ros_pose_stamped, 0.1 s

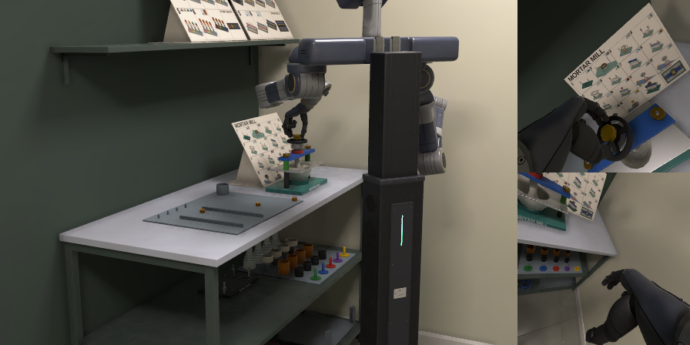R 355 -399 151, 0 0 -100, 100 0 0, 84, tips 15 -3 124, 23 96 125, 7 96 125, -10 40 66, -22 39 60. L 605 2 224, 1 0 -100, -79 -62 -1, 37, tips 15 -21 124, 24 -73 126, 6 -73 125, -10 -40 66, -21 -39 59. Base. Camera -1967 1197 644, 91 -36 -20, -37 -93 -1
right_pose: {position: {x: 0.3545, y: -0.3987, z: 0.1512}, orientation: {x: 0.708, y: 0.706, z: 0.000, w: 0.000}}
right_gripper: {position: 0.0839}
right_thumb: {thumb_x: 0.0153, thumb_y: -0.0025, thumb_z: 0.1242}
right_index: {index_x: 0.0234, index_y: 0.0965, index_z: 0.1253}
right_middle: {middle_x: 0.0066, middle_y: 0.0963, middle_z: 0.1252}
right_ring: {ring_x: -0.0100, ring_y: 0.0404, ring_z: 0.0656}
right_little: {little_x: -0.0216, little_y: 0.0387, little_z: 0.0597}
left_pose: {position: {x: 0.6054, y: 0.0016, z: 0.2235}, orientation: {x: -0.899, y: 0.438, z: -0.003, w: 0.002}}
left_gripper: {position: 0.0374}
left_thumb: {thumb_x: 0.0147, thumb_y: -0.0206, thumb_z: 0.1244}
left_index: {index_x: 0.0236, index_y: -0.0731, index_z: 0.1258}
left_middle: {middle_x: 0.0065, middle_y: -0.0730, middle_z: 0.1252}
left_ring: {ring_x: -0.0096, ring_y: -0.0404, ring_z: 0.0660}
left_little: {little_x: -0.0212, little_y: -0.0392, little_z: 0.0594}
base: {forward: 0.0000, left: 0.0000, turn_left: 0.000}

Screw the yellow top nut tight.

right_pose: {position: {x: 0.3545, y: -0.3989, z: 0.1512}, orientation: {x: 0.708, y: 0.706, z: 0.000, w: 0.000}}
right_gripper: {position: 0.0841}
right_thumb: {thumb_x: 0.0151, thumb_y: -0.0031, thumb_z: 0.1243}
right_index: {index_x: 0.0234, index_y: 0.0971, index_z: 0.1253}
right_middle: {middle_x: 0.0065, middle_y: 0.0961, middle_z: 0.1253}
right_ring: {ring_x: -0.0101, ring_y: 0.0404, ring_z: 0.0656}
right_little: {little_x: -0.0213, little_y: 0.0386, little_z: 0.0598}
left_pose: {position: {x: 0.6029, y: 0.0017, z: 0.2227}, orientation: {x: -0.967, y: 0.255, z: 0.002, w: 0.002}}
left_gripper: {position: 0.0378}
left_thumb: {thumb_x: 0.0145, thumb_y: -0.0207, thumb_z: 0.1244}
left_ring: {ring_x: -0.0096, ring_y: -0.0404, ring_z: 0.0663}
left_little: {little_x: -0.0207, little_y: -0.0392, little_z: 0.0594}
base: {forward: 0.0001, left: 0.0002, turn_left: 0.000}
